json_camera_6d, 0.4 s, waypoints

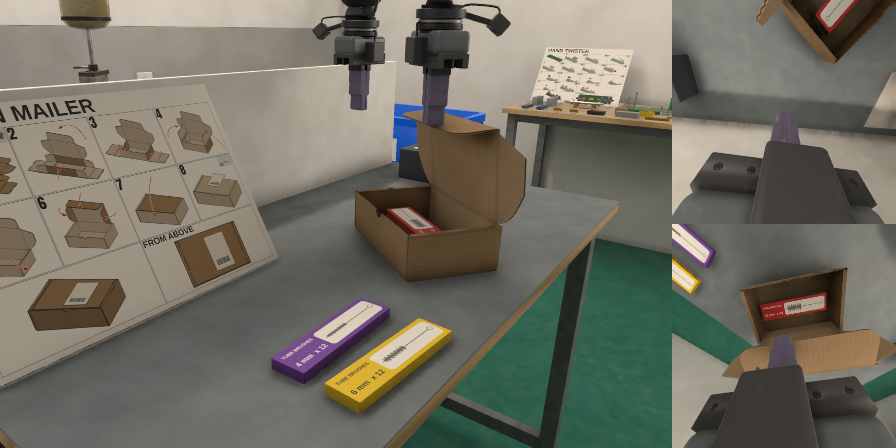R 147 -161 814, -1 94 34, -29 -33 90, 0. L 44 -234 1049, -1 94 34, -68 24 -69, 0. Base. Camera 1099, 1 -94 -34
{"right": {"position": [0.147, -0.161, 0.814], "rotation": [-0.957, 0.090, -0.276, -0.290, -0.330, 0.898], "gripper": 0.000}, "left": {"position": [0.044, -0.234, 1.049], "rotation": [0.735, 0.234, -0.636, -0.678, 0.245, -0.693], "gripper": 0.000}, "base": [0.000, 0.000, 0.000]}

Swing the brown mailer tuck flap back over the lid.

{"right": {"position": [0.157, -0.133, 0.828], "rotation": [-0.957, 0.091, -0.276, -0.291, -0.329, 0.899], "gripper": 0.000}, "left": {"position": [0.044, -0.234, 1.049], "rotation": [0.735, 0.234, -0.637, -0.678, 0.244, -0.693], "gripper": 0.000}, "base": [0.000, 0.000, 0.000]}
